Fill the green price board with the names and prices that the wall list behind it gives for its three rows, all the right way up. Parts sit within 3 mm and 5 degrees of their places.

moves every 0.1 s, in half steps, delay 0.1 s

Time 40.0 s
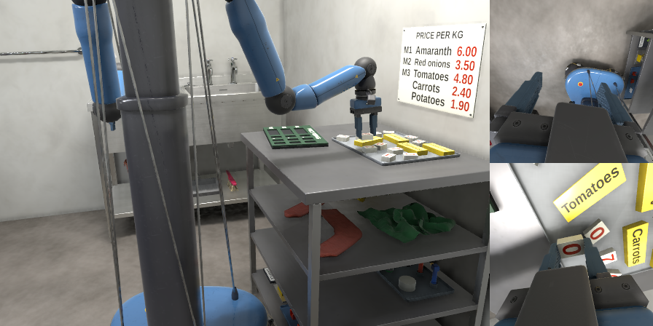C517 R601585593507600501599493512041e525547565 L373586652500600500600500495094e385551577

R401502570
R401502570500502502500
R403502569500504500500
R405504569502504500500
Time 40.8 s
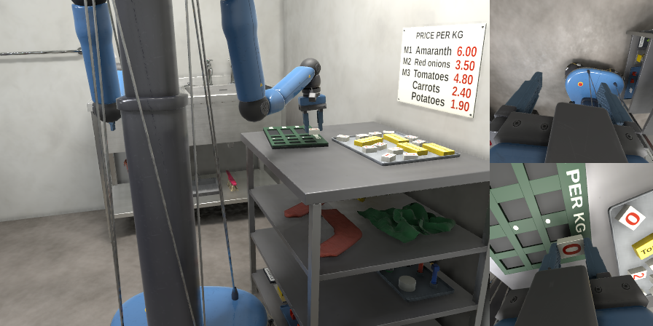C517 R561586621508600500599492507041e505551564 L373586652500600500600500495094e385551577

R492504508
hold
hold
hold
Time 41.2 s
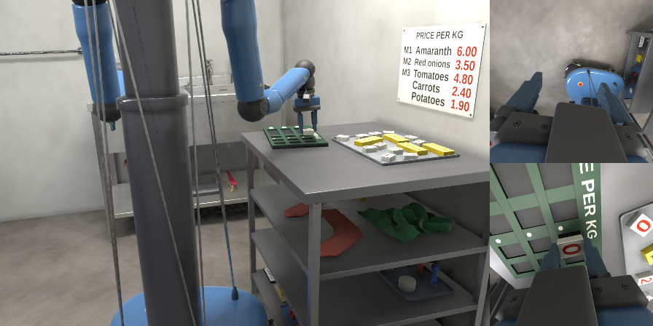C517 R557587623507600501600493507041e504551564 L373586652500600500600500495094e385551577

R500506498
R502514498
R502516500
R500516500
R500516500
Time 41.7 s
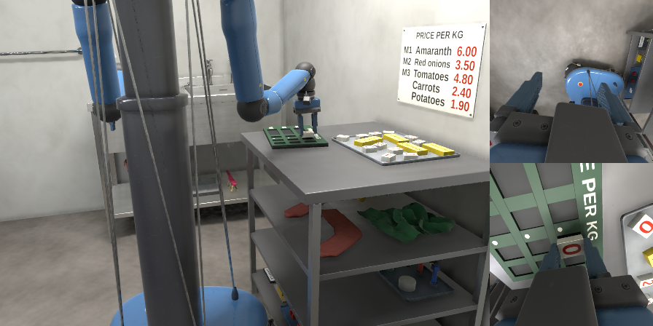C517 R558589623507600501600493507041e504551564 L373586652500600500600500495094e385551577

R500514500
R500510498
R500510498
hold
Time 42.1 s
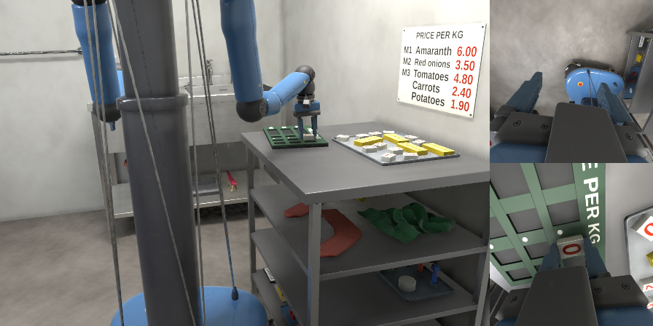C517 R557592623507600501600493507041e503552563 L372586652500600500600500495094e385551577

R500502500
hold
hold
R500502500500500500510
R500502500500500500506
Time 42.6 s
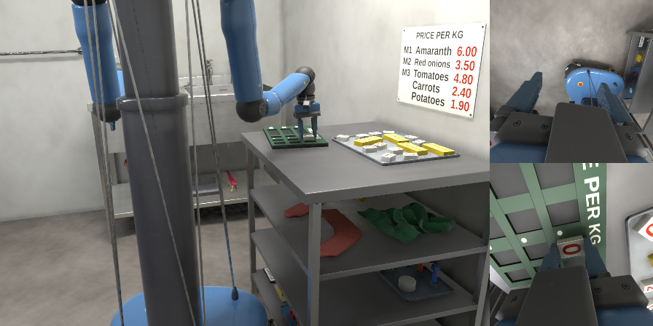C517 R558593623507600501599493507041e503552563 L373586652500600500600500495094e385551577

hold
hold
hold
hold
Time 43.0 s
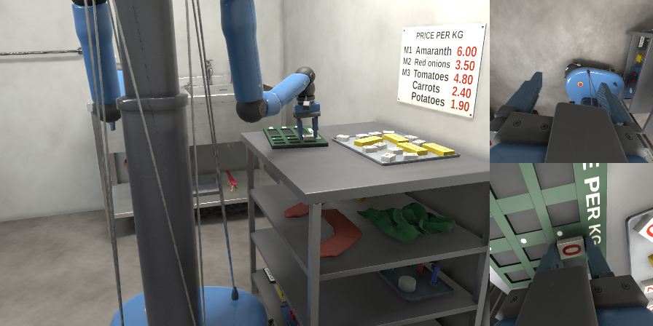C517 R558593623507600501600493507047e503552563 L373586652500600500600500495094e385551577

R500494500
R500488500
R500478500
R502470498
R512470489498502500500
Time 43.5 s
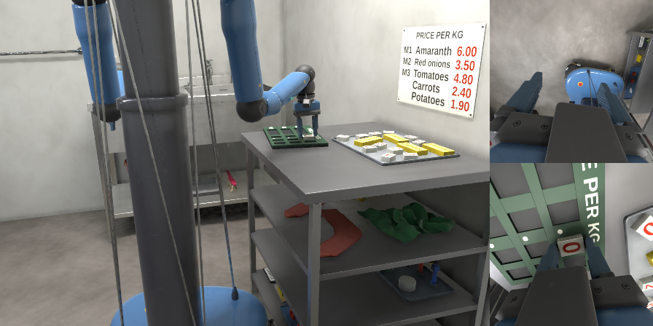C517 R558591623507600501599493507047e504552563 L373586652500600500600500495094e385551577

R527476475498504500500
R548484458498506500507
R568494437495508503500
R581498424493510504500
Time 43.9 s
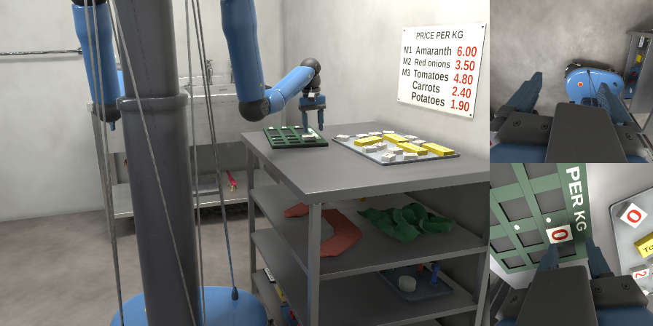C517 R564585618507600499600493504047e506551564 L373586652500600500600500495094e385551577

R589498420494510501500
R590500418494510501500
R592498417492510502500
R590498418492510502500
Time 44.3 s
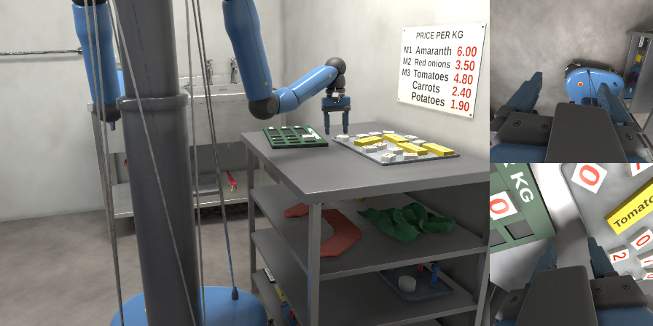C517 R583585601504600495600496497054e514550565 L373586652500600500600500495094e385551577

R590498418492510502500
R590498418492510502500
R592498417492512502500
R592500417494512501500
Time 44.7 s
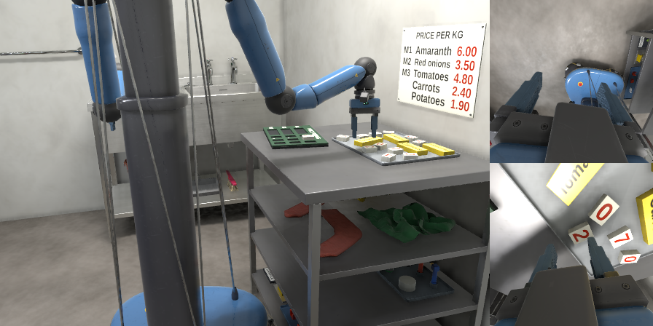C517 R603585582501599489599498489054e529546565 L373586652500600500600500495094e385551577

R590502418495510503500
R585504423494508501500
R575508434494508501500
R554510451496506501500
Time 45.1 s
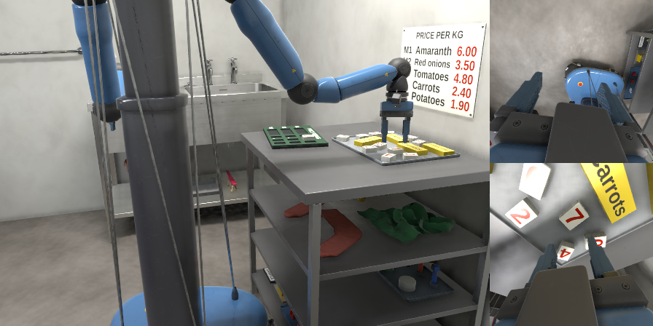C517 R623586565497599485598500482054e546537561 L373586652500600500600500495094e385551577

R531508472
R514504489498502498500
hold
hold
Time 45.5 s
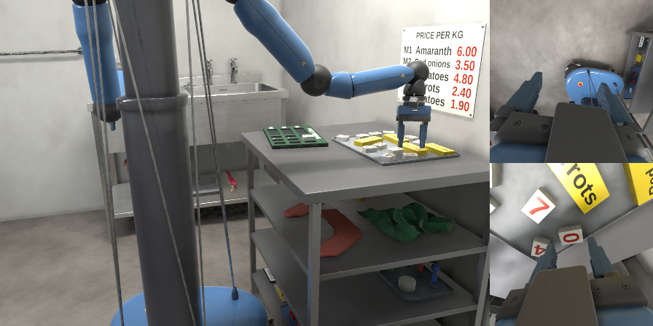C517 R631587557496599483598500478054e553531559 L373586652500600500600500495094e385551577

hold
R500502500
R500506500
R500514500
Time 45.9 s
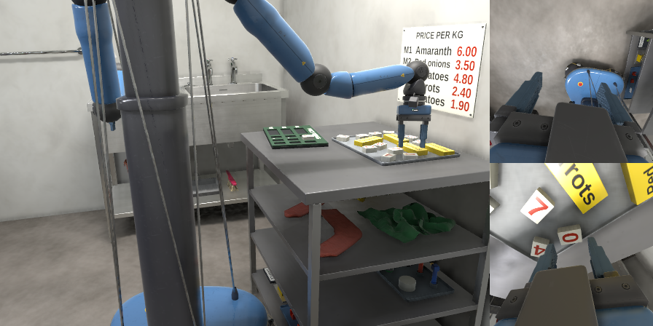C517 R631587557496598483598500478054e553531559 L373586652500600500600500495094e385551577

R498522500
R498526500
R500524500
R500516500
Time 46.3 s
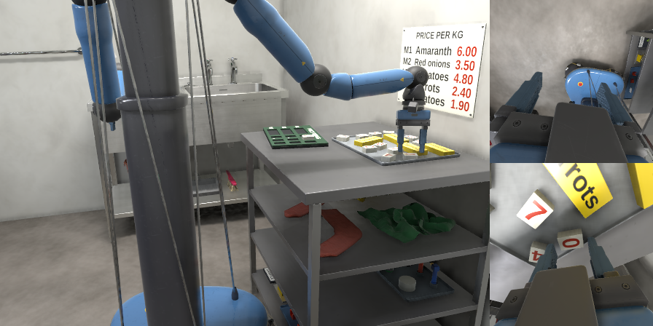C517 R631592557496598483598500478054e553531560 L373586652500600500600500495094e385551577

R500508500500500500478
R500504500
R500502500
hold
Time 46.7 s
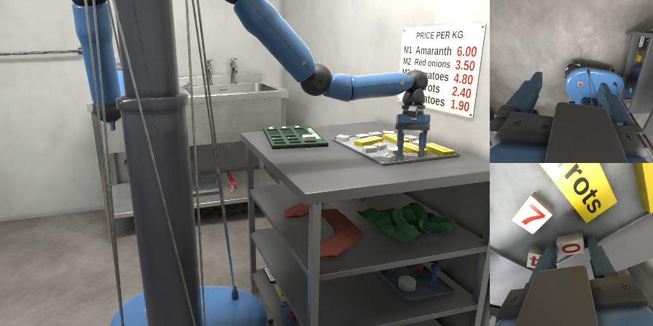C517 R631594557496598483598500478054e554531560 L373586652500600500600500495094e385551577

hold
hold
hold
R500490500
R500478500
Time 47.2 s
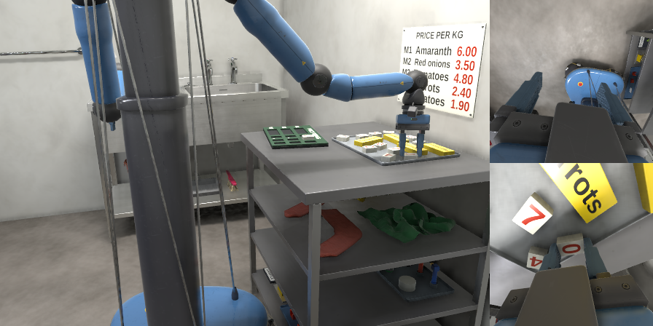C517 R631595557496598483598500478041e554531560 L373586652500600500600500495094e385551577

R500466500500502500500
R497462503500506500500
R487466515502518498500
R474474531501534496500
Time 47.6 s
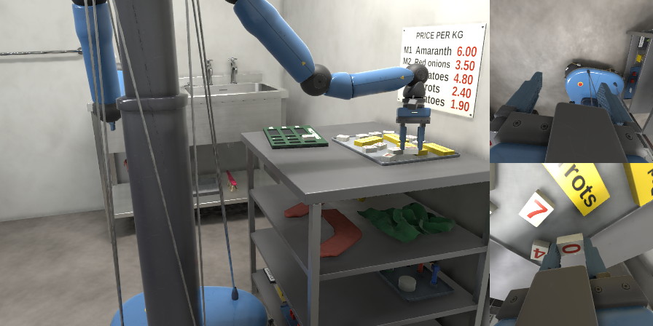C517 R630588558496598483597500476041e553532560 L373586652500600500600500495094e385551577

R456486551503558495500
R441496567505576493500
R434500570505584493500
R430502571505590495500
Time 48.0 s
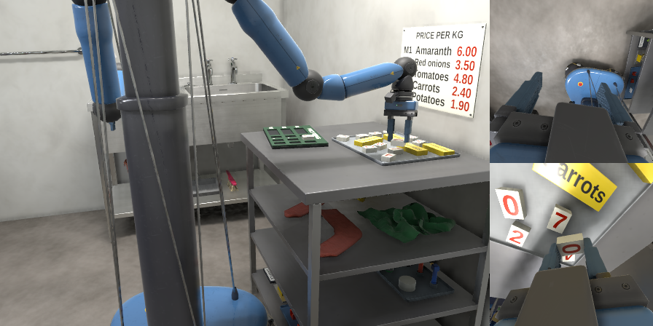C517 R621585568495599487579496439041e546536562 L373586652500600500600500495094e385551577

R426502570507590496500
R423500569507590496500
R422500565508590498500
R422500563508590500500
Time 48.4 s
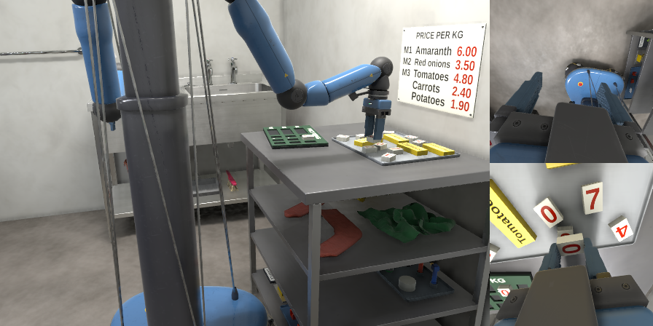C517 R605585584493600496522497403041e534543565 L373586652500600500600500495094e385551577

R420500561509590502500
R417500558509590502500
R416500556507590503500
R417500552507590505500
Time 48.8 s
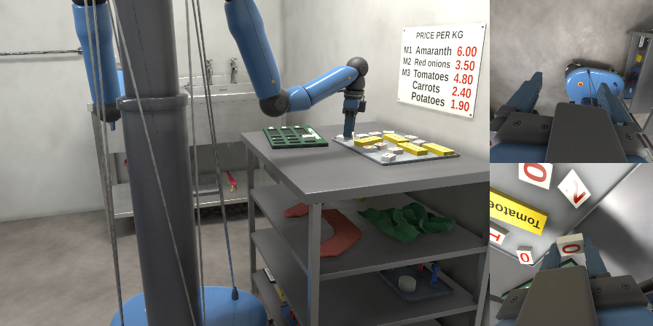C517 R587585597494600506455503411041e520549564 L373586652500600500600500495094e385551577

R415502548508590506500
R416502546508588508500
R426504537506578509500
R439508530504564507500
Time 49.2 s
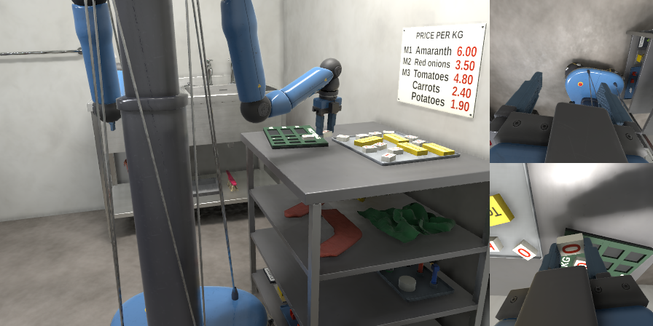C517 R568585608497599514409503459041e505552560 L373586652500600500600500495094e385551577

R459508520503542505500
R481506508503522503500
R495502503500510502500
hold
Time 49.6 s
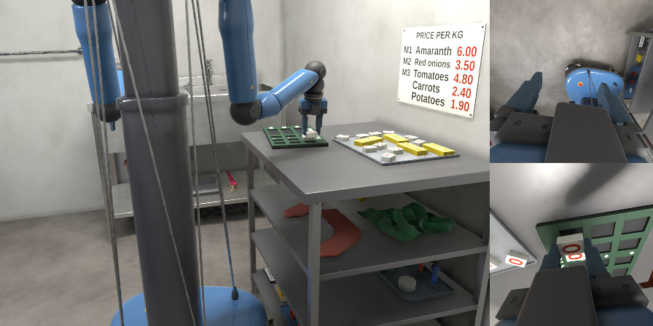C517 R559587612499598518400500492041e499552556 L373586652500600500600500495094e385551577

R500500500
hold
hold
R500506500
R500514500
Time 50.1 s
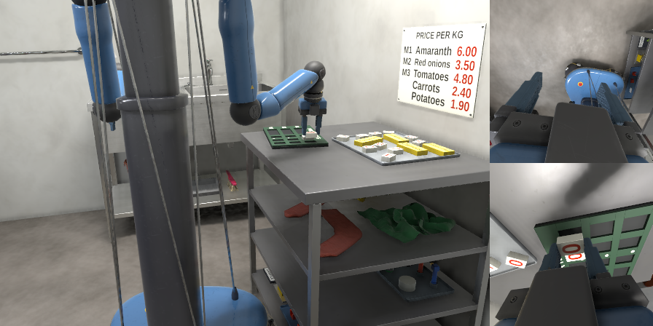C517 R558587613499598517400500494041e499552556 L373586652500600500600500495094e385551577

R498518498
R498518498
R500516500
R500514500
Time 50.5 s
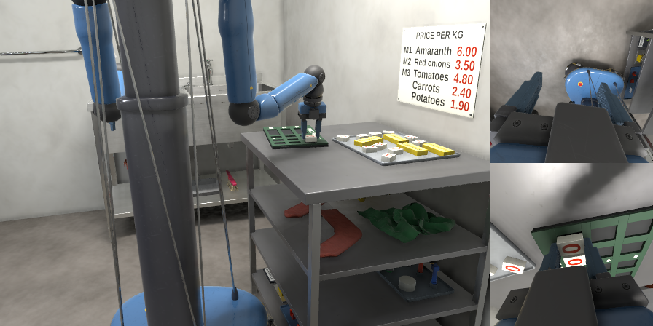C517 R558591613498598517400500494041e498552555 L373586652500600500600500495094e385551577

R500510500
R500506500
R500504500
hold
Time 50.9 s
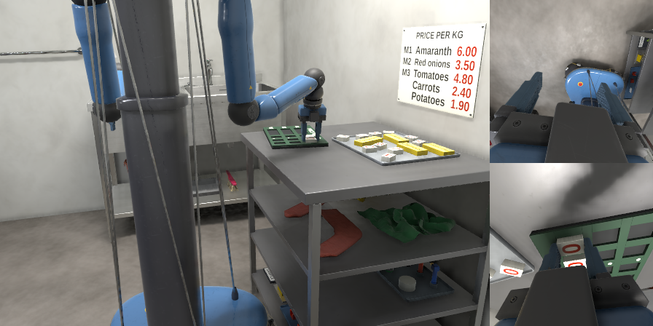C517 R558593613499598517400500493041e497552555 L373586652500600500600500495094e385551577

hold
R500500500500500500500
hold
hold
hold
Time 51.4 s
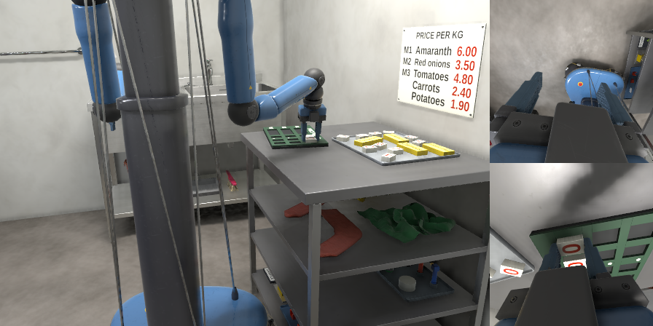C517 R558593613499598518400500493041e497552555 L373586652500600500600500495094e385551577

R500500500500500500510
R500500500500500500506
hold
hold
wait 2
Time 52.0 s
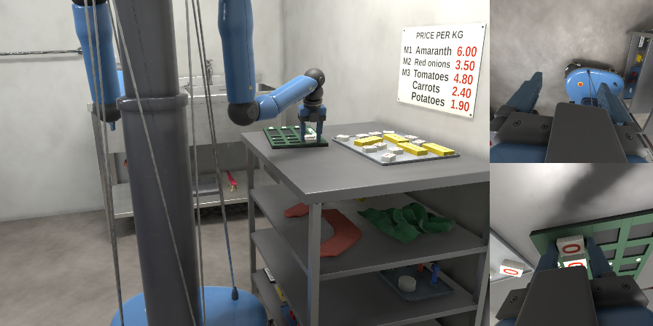C517 R558593613499598518400500493047e497552555 L373586652500600500600500495094e385551577

R500496500
R500490500
R500482500
R502474498
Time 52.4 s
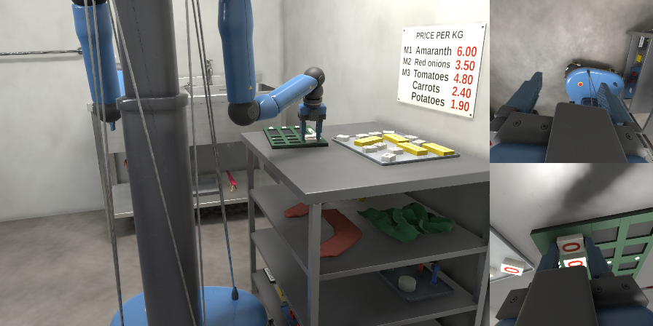C517 R558591613499598518400500493047e497552555 L373586652500600500600500495094e385551577

R511468495
R528472489498498500500
R551480480496496499507
R582488471496496499500
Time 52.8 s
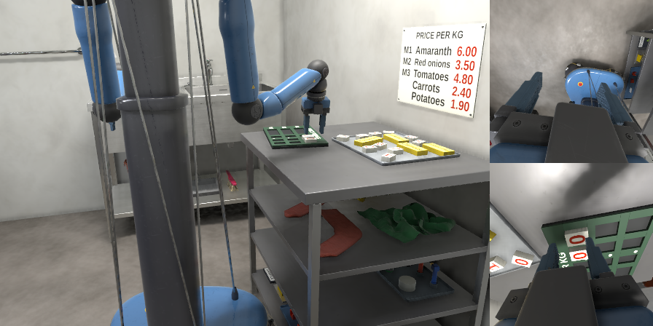C517 R563585611499599517400500492047e500552557 L372586652500600500600500495094e385551577

R601492465495496497500
R610488461495496497500
R611482458495496497500
R611478458493494495500
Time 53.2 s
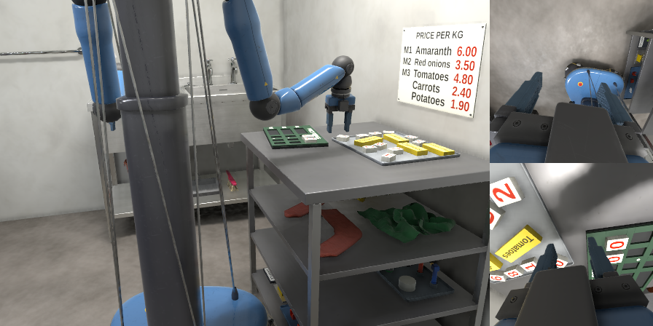C517 R585583603500599514401501489054e514550563 L373586652500600500600500495094e385551577

R611474458493494495500
R612470460495496495500
R612466460495496495500
R612462460495496497500
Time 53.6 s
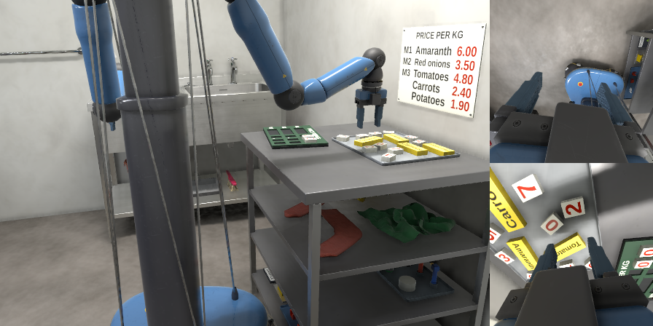C517 R610577594502600509401503485054e533543566 L373586652500600500600500495094e385551577

R611458458495494497500
R611452458495494495500
R612448460495496495500
R612444460495496495500
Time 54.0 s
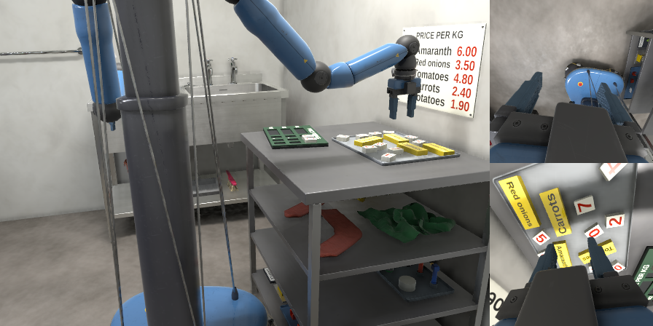C517 R635567585503600506402504481054e554530566 L373586652500600500600500495094e385551577

R606444461495496495500
R593446467495496495500
R572456475
R544472486497498497500
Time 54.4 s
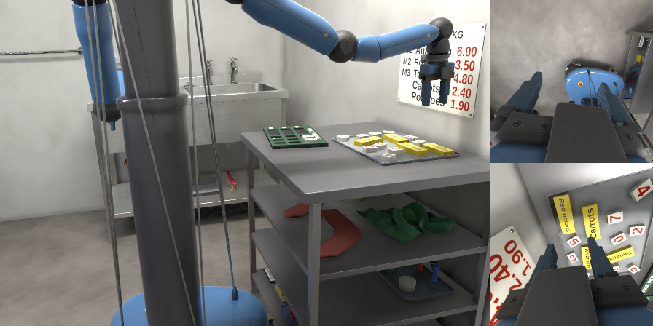C517 R657555577505600502403506478054e573507565 L373586652500600500600500495094e385551577

R519486496
hold
hold
R500500500
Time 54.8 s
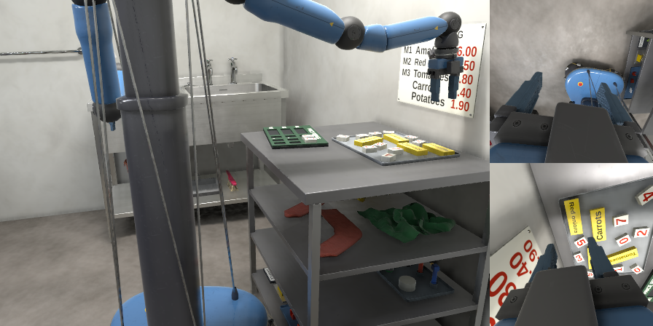C517 R661553576506600501403507477054e578498565 L373586652500600500600500495094e385551577

hold
R500502500
R500510500e500510500 L500510500e500510500
R500524500e500524500 L500524500e500524500
R500536500e500538500 L500536500e500536500
